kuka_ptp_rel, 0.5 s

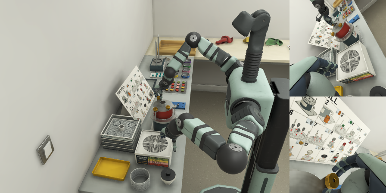R joints 125 21 28 105 58 10 33, 523 -296 212, -1 -1 -100, 65 -76 0, 36, tips 13 15 104, 20 63 105, 5 64 105, -8 34 55. L joints 134 73 54 133 48 -12 -85, 386 201 294, 0 0 -100, -50 87 0, 81, tips 13 11 103, 18 -89 104, 3 -90 105, -11 -90 102. Torso joints 818. Base. Camera 290 1048 1118, 20 -81 -55, -98 -20 -5

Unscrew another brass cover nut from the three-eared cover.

R: PTP_REL {A1 0.21, A2 0.27, A3 -0.17, A4 0.40, A5 -0.38, A6 0.37, A7 -0.71}
R: GRIP(20.3)
R: SET_thumb({thumb_x 0.0, thumb_y 6.7, thumb_z 0.0})
R: SET_index({index_x 0.0, index_y -8.7, index_z 0.0})
R: SET_middle({middle_x 0.0, middle_y -8.7, middle_z 0.0})
